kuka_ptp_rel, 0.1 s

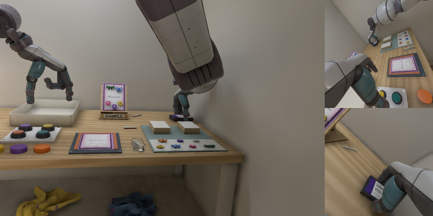R joints 79 11 -26 36 41 -54 -33, 1011 -208 17, 6 -10 -99, 85 53 -1, 59, tips 20 17 153, 30 96 154, 5 97 155. L joints 63 63 -57 131 50 -61 30, 562 171 131, 1 -1 -100, -82 57 -1, 68, tips 21 2 153, 21 -118 154, 9 -54 93. Torso joints 496. Base. Camera -132 -341 279, 96 20 -20, 21 -97 7

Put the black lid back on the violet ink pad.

R: PTP_REL {A1 0.47, A2 -0.31, A3 0.07, A4 -1.30, A5 0.20, A6 0.48, A7 -0.62}
R: GRIP(46.1)
R: SET_thumb({thumb_x -1.5, thumb_y -15.7, thumb_z 2.5})
R: SET_index({index_x 0.0, index_y 9.3, index_z 1.9})
R: SET_middle({middle_x -0.4, middle_y 6.4, middle_z 1.5})
L: PTP_REL {A1 0.06, A2 -0.11, A3 -0.02, A4 -0.24, A5 0.13, A6 0.02, A7 -0.16}
L: GRIP(67.8)
